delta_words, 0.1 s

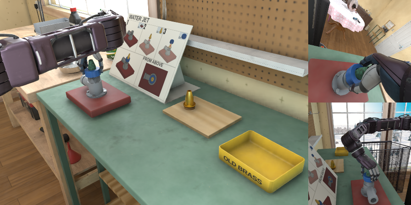R -260 385 1013, 0 100 0, -100 0 1, 52, tips 12 7 105, 18 72 105, 3 71 106, -11 64 102, -23 67 92. Base. Camera 515, -3 47 88, 100 7 0

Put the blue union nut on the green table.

R up 11 tipaway 0 close 15t502531493i499482497m501489498r500499500l500500500 B500500500
